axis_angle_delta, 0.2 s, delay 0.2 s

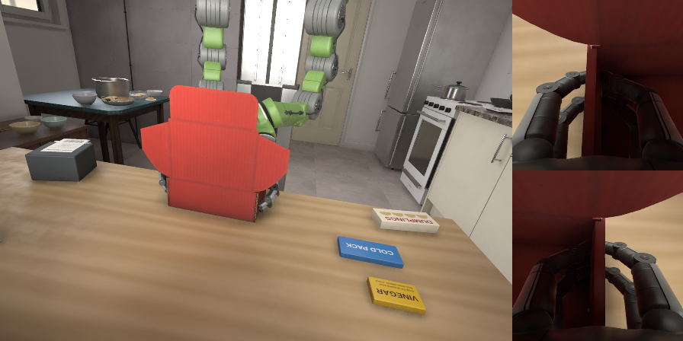R 589 -110 778, 67 -8 -74, 3 -99 14, 3, tips 19 -12 145, 18 7 144, -18 3 144, -18 -16 142. L 587 104 779, 69 9 -72, 0 -99 -12, 3, tips 19 8 144, 18 -11 145, -18 -8 144, -18 11 141. Base. Camera 1121 180 1103, -91 -15 -40, -20 98 9

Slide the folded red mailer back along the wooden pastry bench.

right position: 0.2 0.0 0.0; rotation: -0.24 -0.95 -0.21 0.5; gripper: 0.0; thumb: 0.0 2.6 -1.5; index: 0.0 -3.4 -2.5; middle: 0.0 -3.3 -2.5; ring: 0.0 2.6 -1.4
left position: 0.2 -0.2 0.0; rotation: -0.95 -0.26 -0.16 0.6; gripper: 0.0; thumb: 0.0 -2.3 -1.4; index: 0.0 3.7 -2.5; middle: 0.0 3.5 -2.4; ring: 0.0 -2.0 -1.1
base: 0.2 0.0 0.0
